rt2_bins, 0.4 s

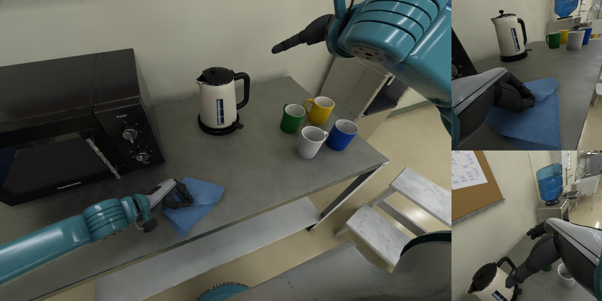R 498 -325 392, 80 27 -53, 32 -95 -1, 96, tips 15 -12 123, 21 106 124, 4 106 125. L 411 -7 17, -18 -53 -82, -88 47 -11, 0, tips 14 -42 124, 22 -52 126, 4 -54 122. Camera 143 -27 550, 60 -23 -77, -36 -93 0

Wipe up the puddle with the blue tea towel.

0 128 128 128 128 128 128 0 128 128 128 128 128 128 128 128 128 118 179 128 130 127 143 255 128 128 128 128 128 128 128 128 128
